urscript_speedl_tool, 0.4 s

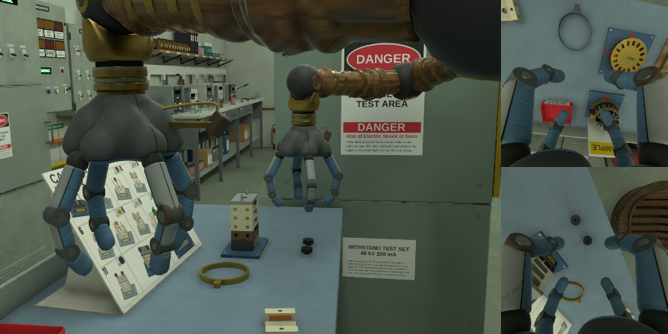R 123 296 1256, -1 100 0, 11 0 -99, 101, tips 0 -60 179, 60 0 179, 0 61 178, -60 0 179. L -145 195 598, 0 100 0, 68 0 -73, 99, tips 0 59 179, 60 0 179, 0 -59 179, -59 0 179. Camera 1274, 0 17 99, 100 2 0

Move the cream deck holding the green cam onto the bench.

speedl(in_tool([-0.092, -0.036, -0.150, 0.00, 0.01, 1.21]), a=5) # right
rq_move(123) # right
set_thumb([0.000, 0.000, 0.000]) # right
set_index([0.000, 0.000, 0.000]) # right
set_middle([0.000, 0.000, 0.000]) # right
set_ring([0.000, 0.000, 0.000]) # right
speedl(in_tool([0.000, 0.000, 0.000, 0.00, 0.00, 0.00]), a=5) # left
rq_move(125) # left
set_thumb([0.000, 0.000, 0.000]) # left
set_index([0.000, 0.000, 0.000]) # left
set_middle([0.000, 0.000, 0.000]) # left
set_ring([0.000, 0.000, 0.000]) # left
